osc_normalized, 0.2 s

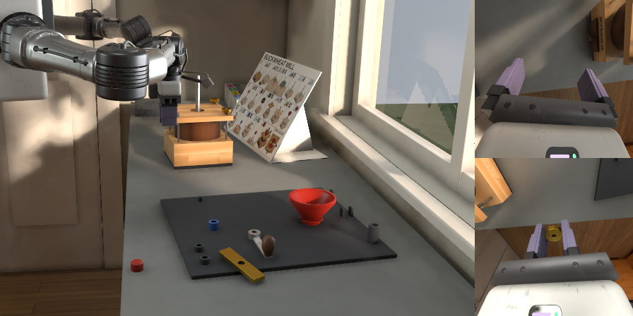R 367 -291 177, 0 -1 -100, -12 -99 1, 27. L 467 165 200, 45 -22 -87, -45 -89 0, 94. Base. Camera -18 -1810 563, 34 89 -30, 94 -35 2

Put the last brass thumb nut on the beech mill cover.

[0.120, 0.248, 0.085, 0.003, 0.004, 0.012, 1.00, 0.000, 0.000, 0.000, 0.000, 0.000, 0.000, -1.00, 0.000, 0.000, 0.000]
